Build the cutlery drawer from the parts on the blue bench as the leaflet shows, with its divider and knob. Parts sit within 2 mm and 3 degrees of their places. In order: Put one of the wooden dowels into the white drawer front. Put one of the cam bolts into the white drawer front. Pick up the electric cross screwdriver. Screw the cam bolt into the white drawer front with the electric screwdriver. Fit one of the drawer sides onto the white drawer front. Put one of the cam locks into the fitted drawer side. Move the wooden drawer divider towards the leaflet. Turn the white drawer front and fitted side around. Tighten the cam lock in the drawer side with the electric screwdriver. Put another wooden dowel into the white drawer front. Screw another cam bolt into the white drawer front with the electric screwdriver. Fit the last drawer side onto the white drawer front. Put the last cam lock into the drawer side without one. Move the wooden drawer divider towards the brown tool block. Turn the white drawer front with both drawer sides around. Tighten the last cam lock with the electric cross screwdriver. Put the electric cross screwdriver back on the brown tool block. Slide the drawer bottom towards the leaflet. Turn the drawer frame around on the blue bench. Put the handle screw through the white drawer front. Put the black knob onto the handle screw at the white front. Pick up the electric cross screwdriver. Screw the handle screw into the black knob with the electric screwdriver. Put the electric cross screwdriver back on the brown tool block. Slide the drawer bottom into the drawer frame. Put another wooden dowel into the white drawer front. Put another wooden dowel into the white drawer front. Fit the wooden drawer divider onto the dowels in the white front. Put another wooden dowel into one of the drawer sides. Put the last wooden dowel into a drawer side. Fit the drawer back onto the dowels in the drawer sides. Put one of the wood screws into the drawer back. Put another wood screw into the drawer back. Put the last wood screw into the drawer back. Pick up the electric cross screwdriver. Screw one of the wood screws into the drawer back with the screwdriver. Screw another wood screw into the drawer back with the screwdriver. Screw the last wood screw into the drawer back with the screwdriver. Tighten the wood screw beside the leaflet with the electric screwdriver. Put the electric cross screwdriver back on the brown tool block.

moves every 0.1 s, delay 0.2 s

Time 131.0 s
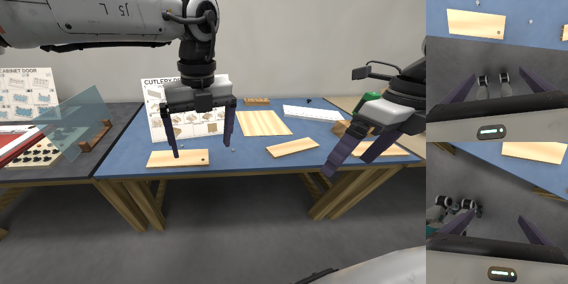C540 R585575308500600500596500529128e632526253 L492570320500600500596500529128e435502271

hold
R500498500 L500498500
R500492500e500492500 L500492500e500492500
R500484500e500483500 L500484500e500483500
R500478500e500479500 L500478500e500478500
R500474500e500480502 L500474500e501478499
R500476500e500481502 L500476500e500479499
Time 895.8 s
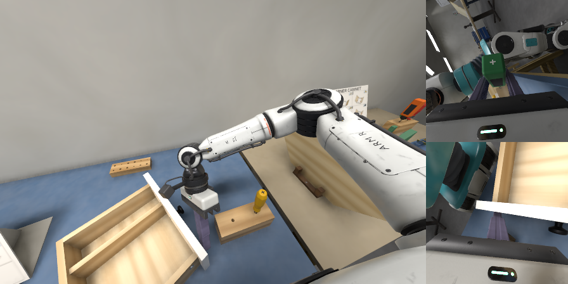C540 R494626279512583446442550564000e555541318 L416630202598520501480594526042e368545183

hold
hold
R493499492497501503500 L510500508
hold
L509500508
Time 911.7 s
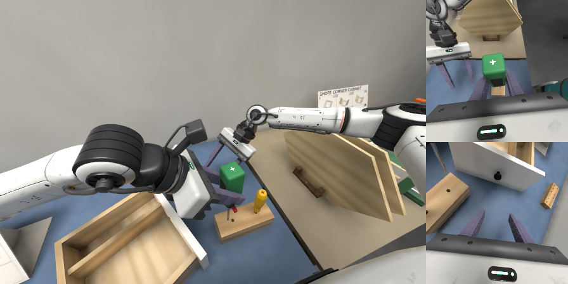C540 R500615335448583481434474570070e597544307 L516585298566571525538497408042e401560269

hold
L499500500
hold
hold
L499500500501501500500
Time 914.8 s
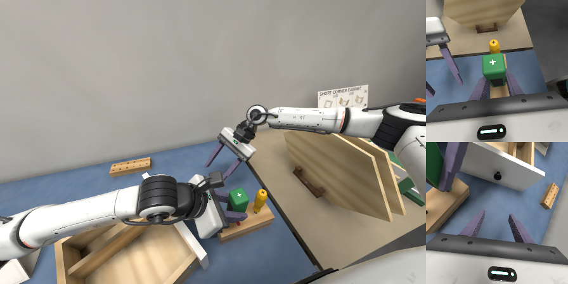C540 R500615335448583481434474570070e597545307 L519610299565572525535501407042e403573265

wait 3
L500499499500500499530
hold
hold
L500500499499500500500
hold
hold
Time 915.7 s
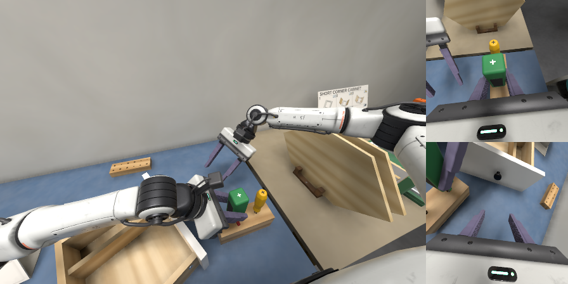C540 R500615335448583481434474570070e597545307 L519610299566571525535500406061e403573265

hold
hold
L496496499
L489488496
L484482494
L482479492
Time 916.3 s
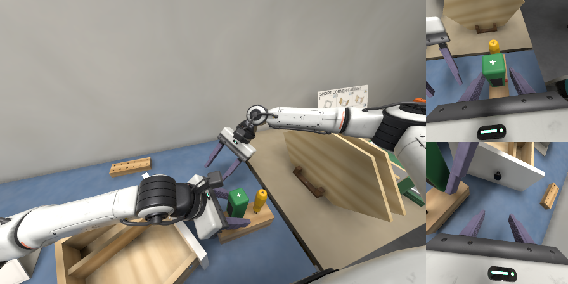C540 R500615335448583481434474570070e597545307 L518609298565571525536500407072e400571264

L479480492499499501500
L475484492497497502500
L471489491494494503500
L467494490490492505500
L464497489488490507500
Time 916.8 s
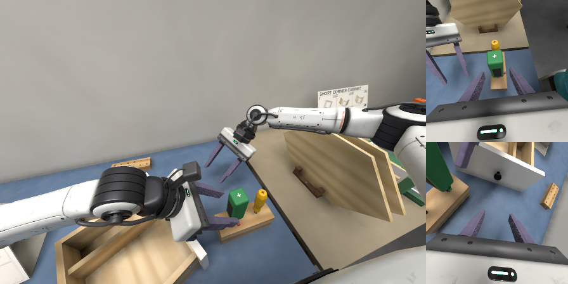C540 R500615335448583481434474570070e597545307 L506599294563573525539498408072e390564259

L464498489488489507500
L464498489489489507500
L463498488489489507500
L463498488489488508500
L463498489489488508500
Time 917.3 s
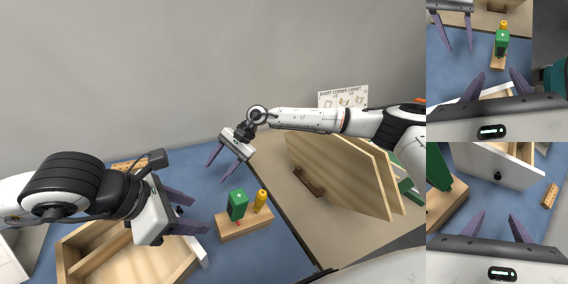C540 R500615335448583481434474570070e597545307 L486597288549585520557486419072e382556252

L466498490490489507500
L471498491492490506500
L480499494490482503500
L491500498486467498500
L498500500484457495500
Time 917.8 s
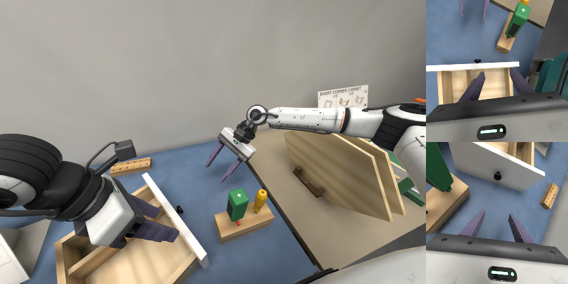C540 R500615335448583481434474570070e597545307 L468595283535593514576481438072e377550246

L500500500483454494500
L500500500483453493500
L500500500483452493500
L500500500483453494500e499496500
L500500500483453494500
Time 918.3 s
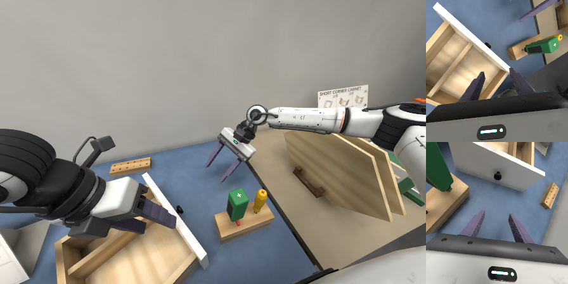C540 R500615335448583481434474570070e597545307 L467595282533593513591465521072e376550246

L500500500484453493500
L500500500484453493500
L500500500483453493500
L501500500483453493500
L501500500483452493500e500496500
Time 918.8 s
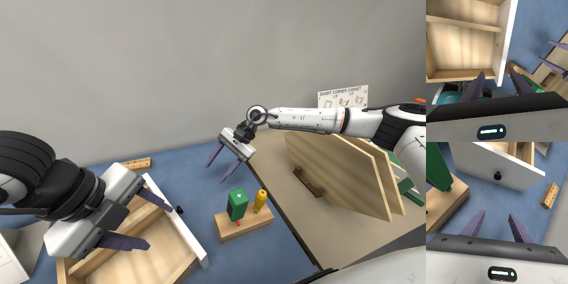C540 R500615335448583481434474570070e597545307 L467596282533593513532476591072e376550246

L500500500483452493500
L499500500483453494500
L500500500483453494500
L500500500483453493500
L500500500484453493500
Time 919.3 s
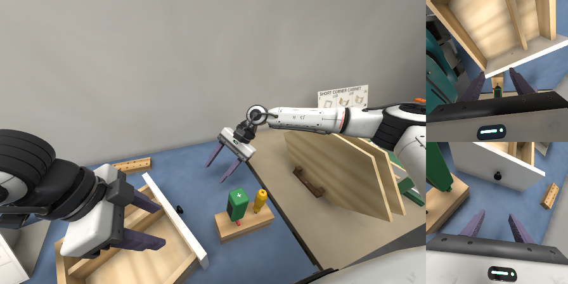C540 R500615335448583481434474570070e597545307 L467596282533594512445508583072e376548246

L500500500484453494500e498496499
L500500500483453494500
L500500500483452493500
L500500500483452493500
L494499498486461496500
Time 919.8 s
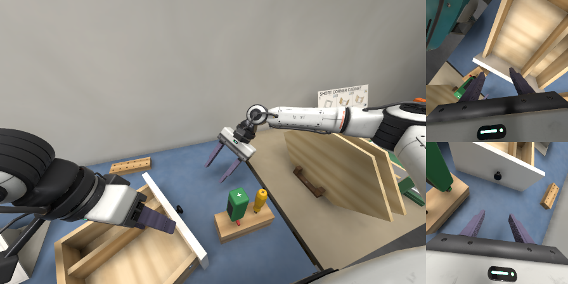C540 R500615335448583481434474570070e597544307 L467595282533593512406533503072e376547246

L482498494491476502500
L471498491493486506500
L464497489493488508500
Re500499500 L464494489493487509500e493486486
L467491490493486509500
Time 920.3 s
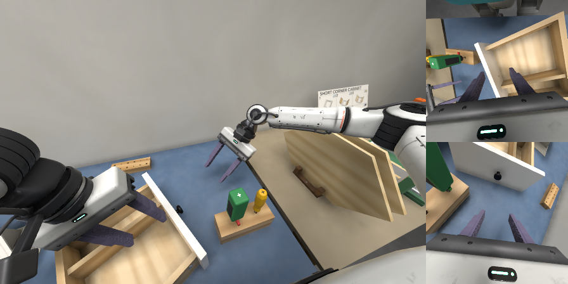C540 R500615335448583481434474570070e597544307 L457594280526596510419527448072e373544240

L472484492493486509500
L478474495494486510500
L484470497495487509500
L488473497496489508500
L491481498497493506500
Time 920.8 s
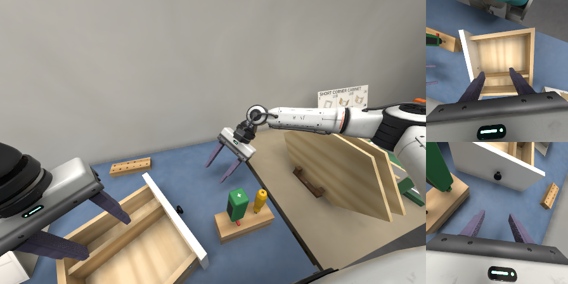C540 R500615335448583481434474570070e597545307 L442585275507600503434507426072e373535239

L496491500498497503500
L499499500
hold
hold
L500500500
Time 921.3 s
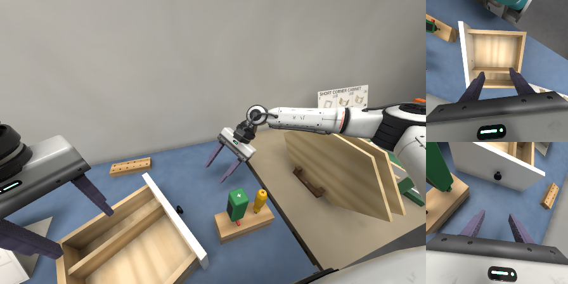C540 R500615335448583481434474570070e597545307 L439579275500600500440500420072e374531241

hold
L500500501
L500501501
hold
L500500500
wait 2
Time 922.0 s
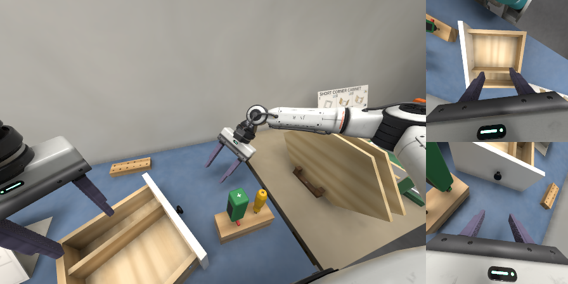C540 R500615335448583481434474570070e597545307 L439579275500600500440500420072e374531242

hold
hold
hold
hold
hold
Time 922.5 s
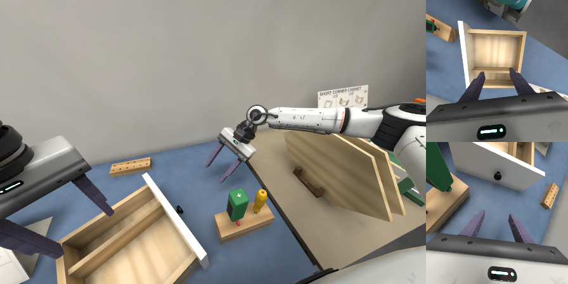C540 R500615335448583481434474570070e597545307 L439579275500600500440500420072e374531242

hold
hold
hold
hold
hold
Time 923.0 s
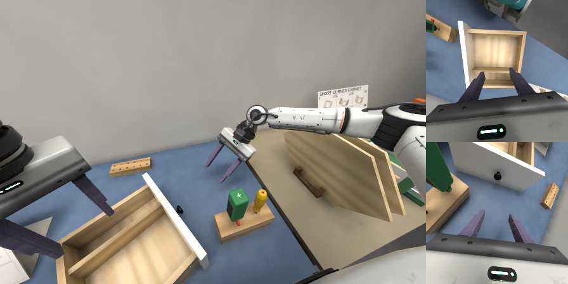C540 R500615335448583481434474570070e597545307 L439579275500600500440500420072e374531242

done
